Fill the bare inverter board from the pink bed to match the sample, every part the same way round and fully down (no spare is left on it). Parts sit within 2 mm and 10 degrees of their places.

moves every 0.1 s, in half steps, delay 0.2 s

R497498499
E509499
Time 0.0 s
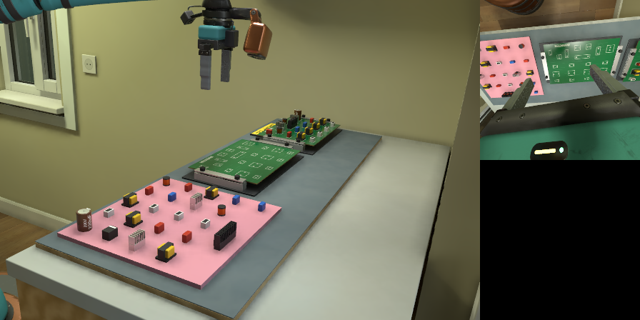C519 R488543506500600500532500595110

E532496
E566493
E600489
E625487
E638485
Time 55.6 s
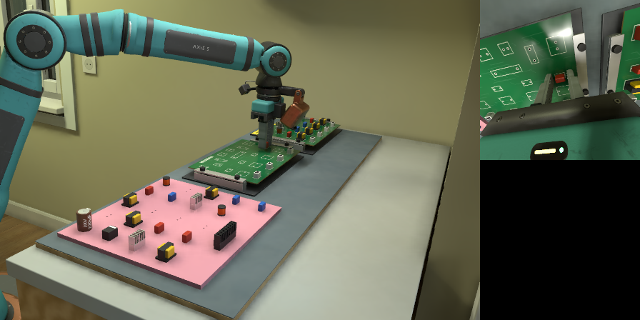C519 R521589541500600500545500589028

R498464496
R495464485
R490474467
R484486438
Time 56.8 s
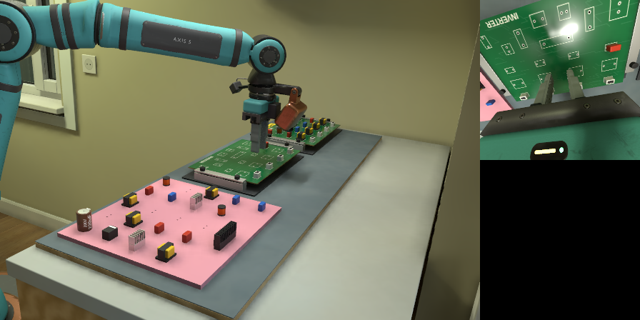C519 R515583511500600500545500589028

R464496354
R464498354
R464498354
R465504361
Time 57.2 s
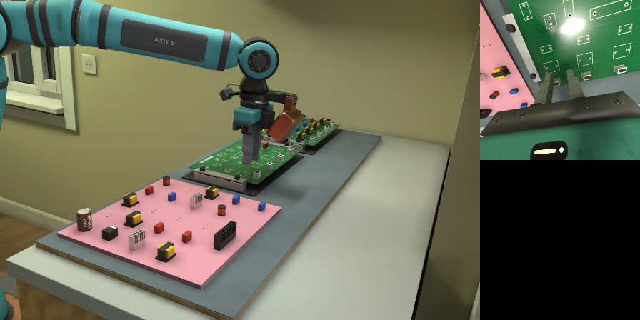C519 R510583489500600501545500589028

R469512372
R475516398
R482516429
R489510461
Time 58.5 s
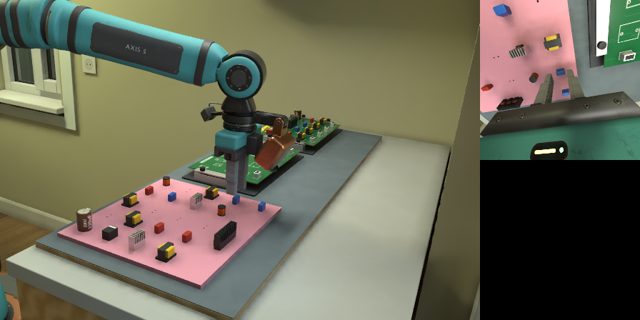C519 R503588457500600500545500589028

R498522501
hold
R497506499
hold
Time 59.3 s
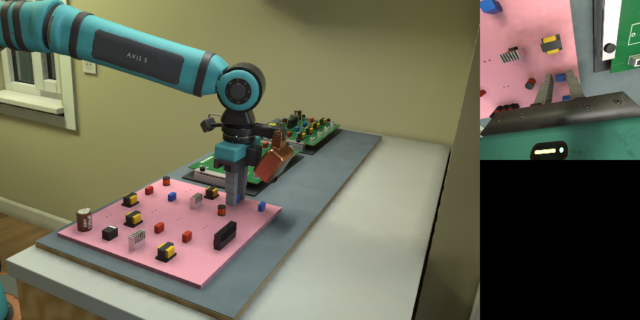C519 R503593457500600500545500589028

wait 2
R497496499
R497488499
R498474501
R498452505
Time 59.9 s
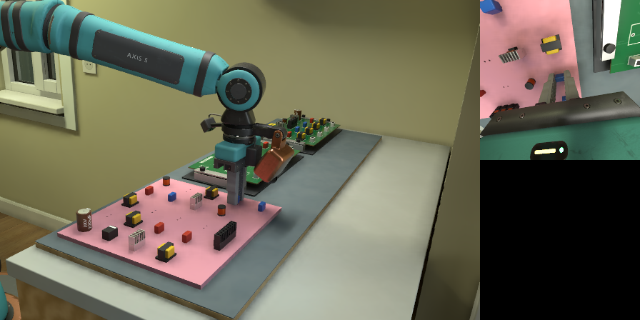C519 R503593457499600500545500589017

R500438518
R505440545
R511454575
R516472606
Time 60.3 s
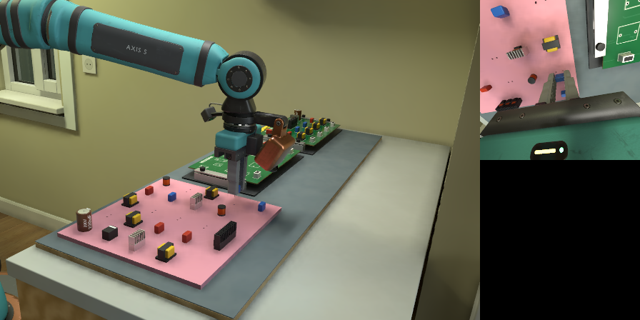C519 R503586459500600500545500589017

R519486630
R521494642
R522496648
R522496648
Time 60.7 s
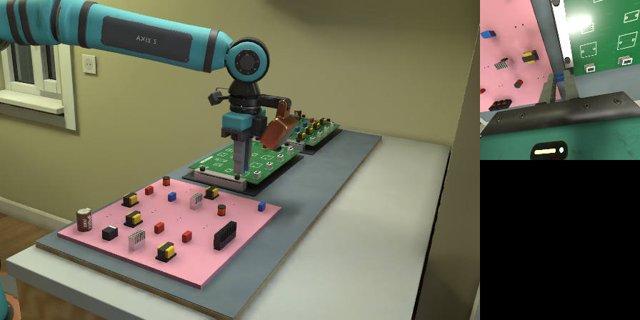C519 R506582478499600499545501589017

R522498648
R522498648502500499500
R522500648
R519504639
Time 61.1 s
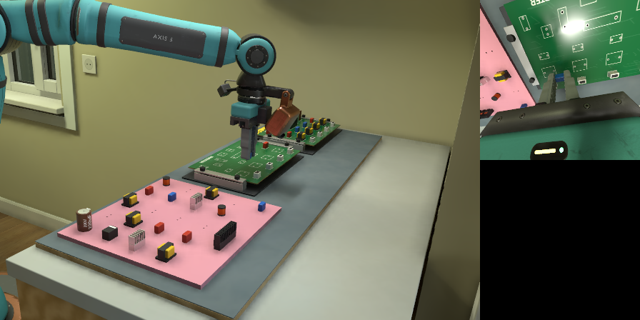C519 R509582498499600499545501589017

R517510622
R511512588
R506512555
hold
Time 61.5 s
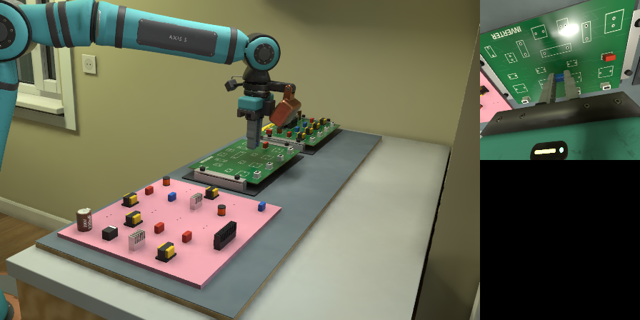C519 R513583520500600499545501589017

R499502512
hold
hold
hold
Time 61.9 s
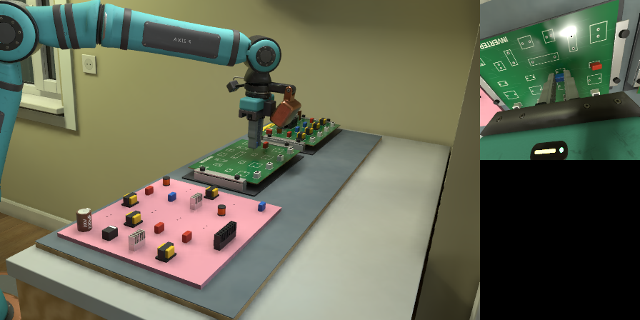C519 R513585525500600500545500589017

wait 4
R496500497
R497504499
R499508498
R499510498
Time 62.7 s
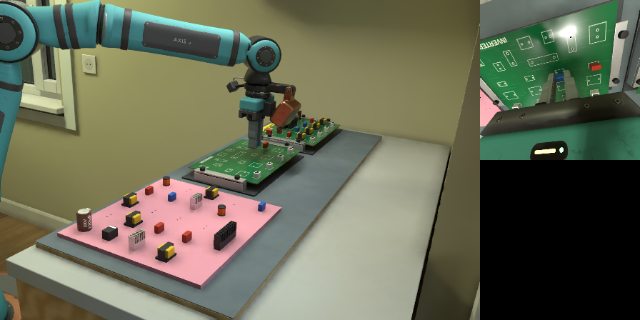C519 R513585525500600500545500589017

R497510499
R496508497
R497506499
R497506499
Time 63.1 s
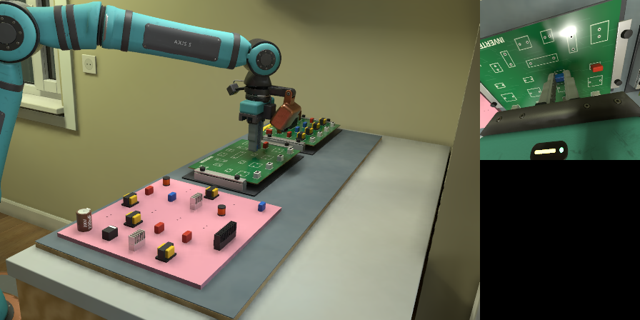C519 R514587525500600500545500589017

R497508499
R497508499
R497506499
hold
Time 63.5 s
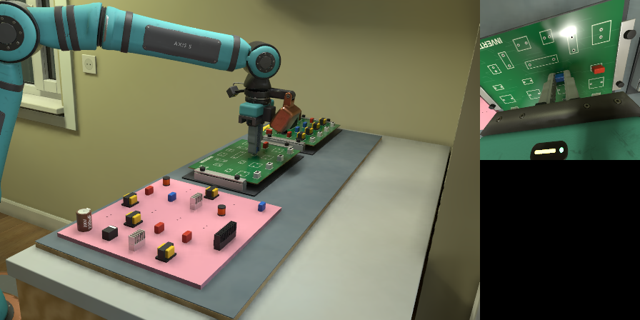C519 R513588525500600500545500589017

hold
R497498499500500500511
hold
hold
hold
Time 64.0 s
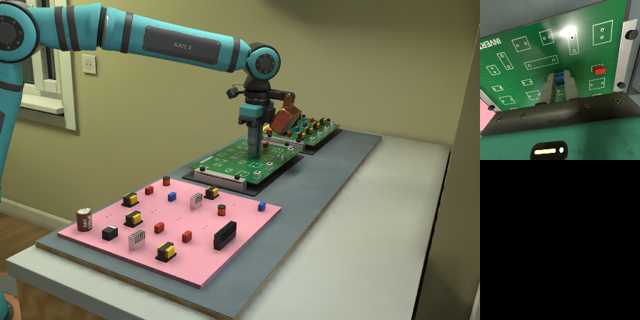C519 R513589525500600500545500589028

hold
R499490498
R499482498
R498470496
R498462492
R497468472
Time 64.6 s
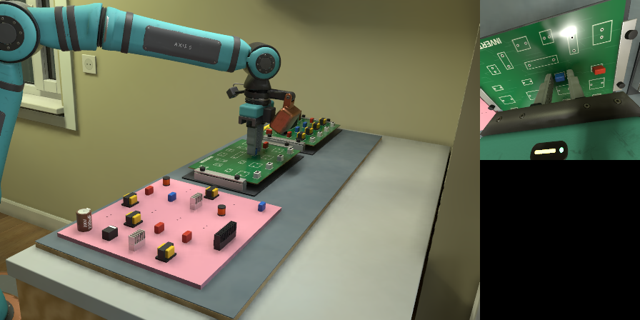C519 R514588525500600500545500589028

R499478449
R499488415
R500494386
R501496365
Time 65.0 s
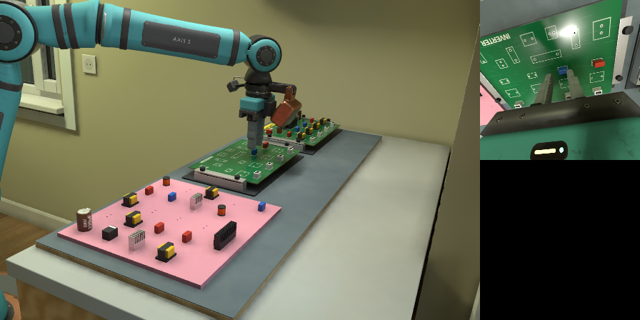C519 R514584522500600500545500589028

R503498355
R502498353
R502498351
R502496349
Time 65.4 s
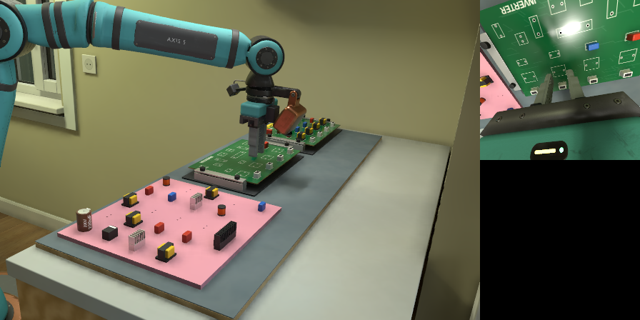C519 R514583503500600500545500589028

R502496349
R502498349
R502500353
R501508365
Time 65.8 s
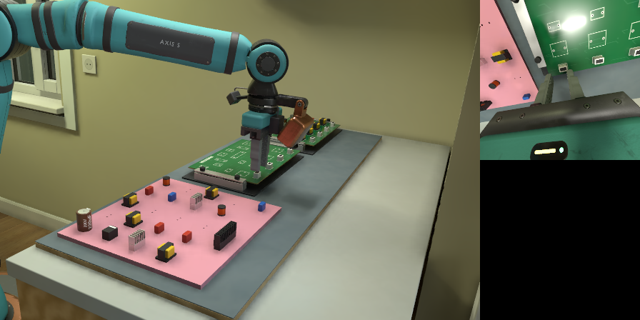C519 R515583480500600500545500589028

R500514381
R498518413
R499516445
R499508471499498498500
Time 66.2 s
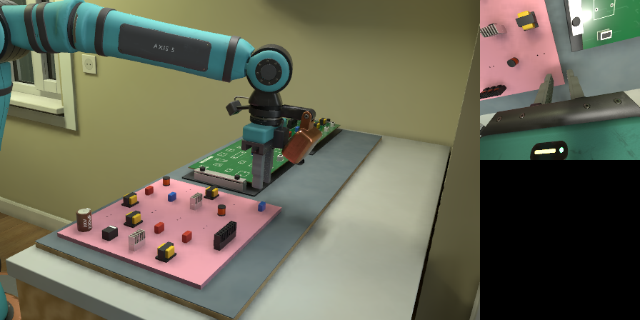C519 R515585456500600500545500589028

hold
hold
R497498499500500500500
hold
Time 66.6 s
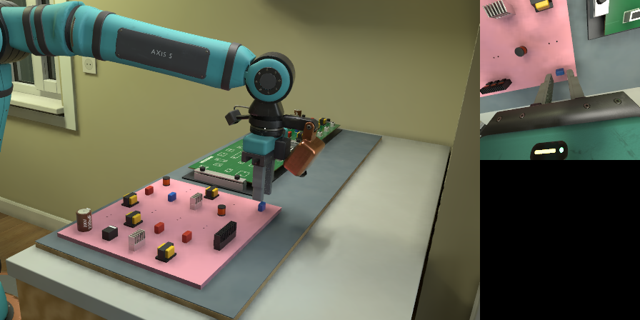C519 R516587451500600500545500589028

R498498501
hold
hold
hold
R499498503
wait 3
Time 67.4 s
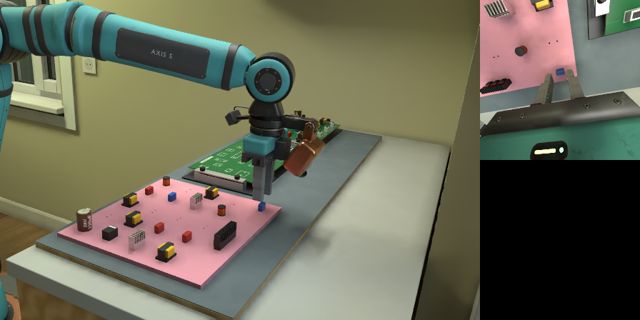C519 R516587451500600500545500589028

hold
R497504499
R497512499
R497522499
R499526498
R499524498
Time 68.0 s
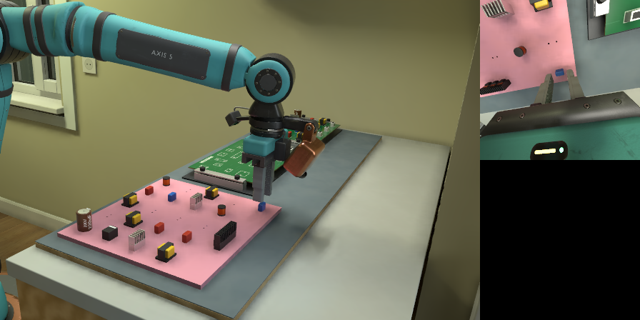C519 R516588451500600500545500589028

R497520499
R498514501
R498506501
hold
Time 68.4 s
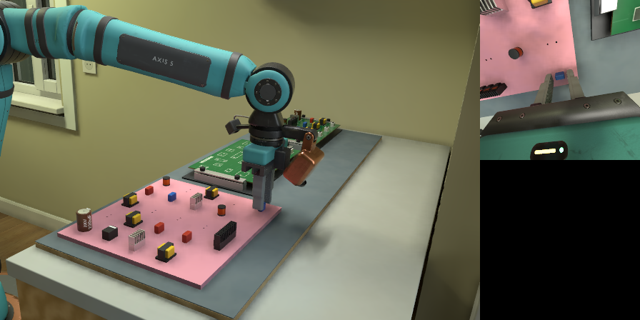C519 R516592451500600500545500589028

hold
hold
R497496499500500500472
hold
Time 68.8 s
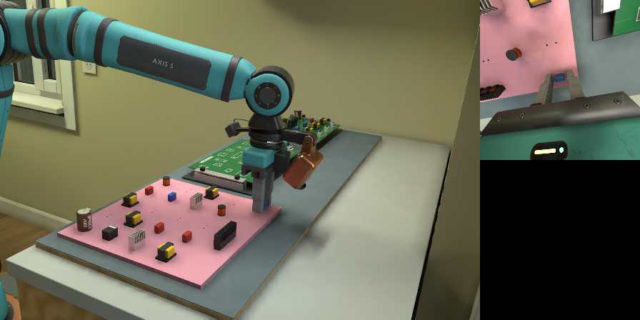C519 R516593451500600500545500589028

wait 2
R498492501
R498482501
R497464504
R495442512
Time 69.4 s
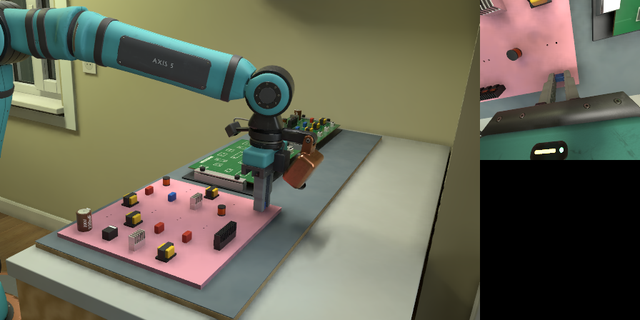C519 R516593451500600500545500589017

R492438533
R488448564
R482466598
R476482626
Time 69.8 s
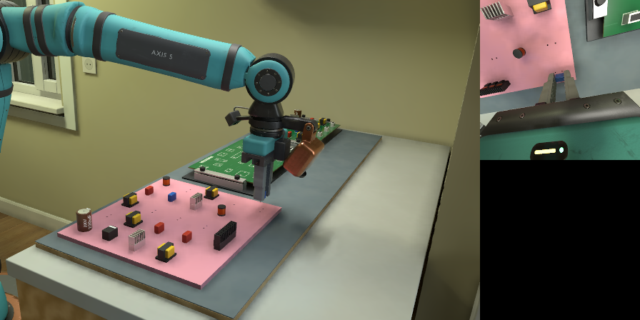C519 R515585454500600500545500589017

R473492643
R471494651
R472496653
R472498653
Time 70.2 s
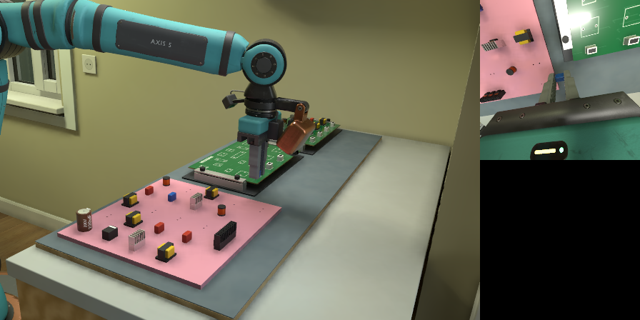C519 R513582470500600500545500589017

R472502646
R473506634
R479510609
R484512575
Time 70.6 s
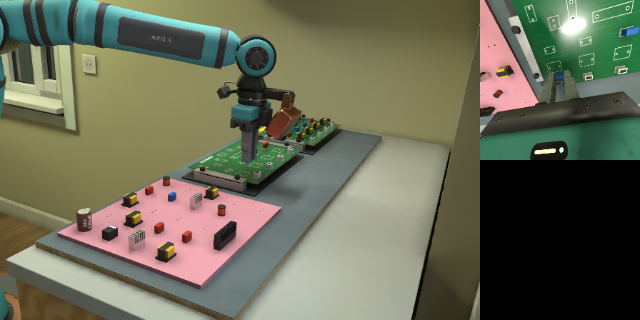C519 R509582494500600499545501589017

R490510543
hold
hold
R496498502
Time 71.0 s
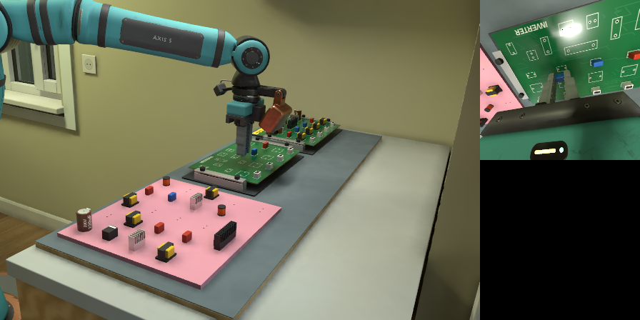C519 R506584508500600500545500589017

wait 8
R498496496
hold
hold
R496500497
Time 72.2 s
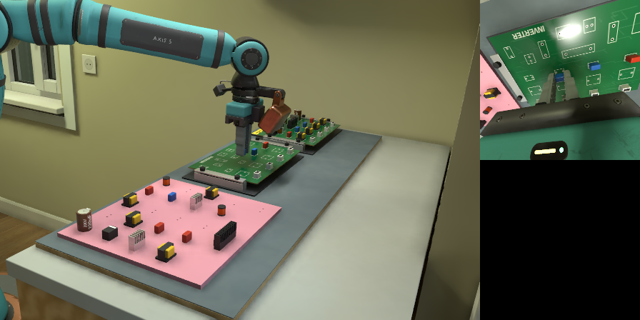C519 R506585509500600500545500589017

R496504497
R497508499500502500500
R497510499
R497510499
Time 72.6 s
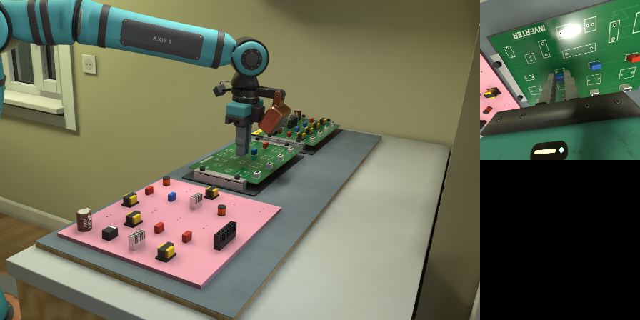C519 R506585509500600500545500589017

R497508499
R497508499
R497506499
R497508499
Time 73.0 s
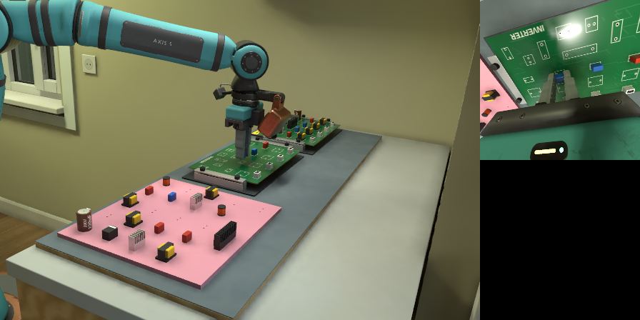C519 R506587509500600500546500589017

R497508499
R497506499
hold
hold
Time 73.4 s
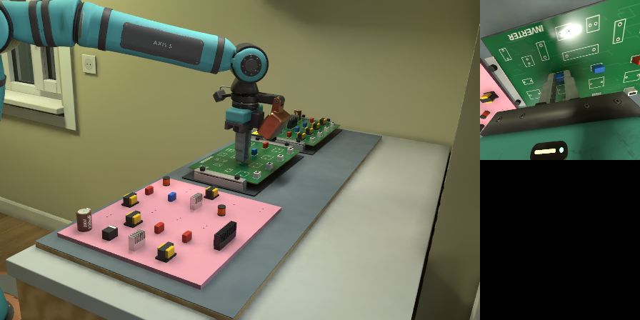C519 R506588509500600500546500589017

R497498499499500498511
hold
hold
hold
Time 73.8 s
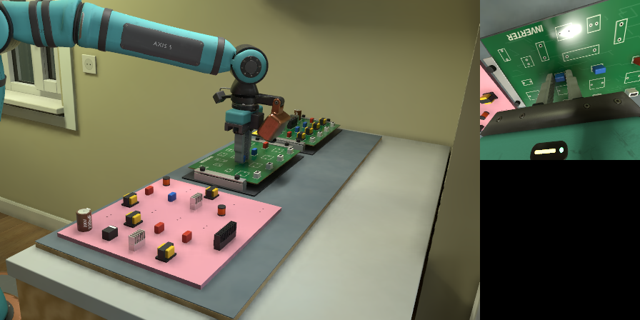C519 R506589509500600500546500589028

hold
R499490498
R499480498
R495468496
R489462492
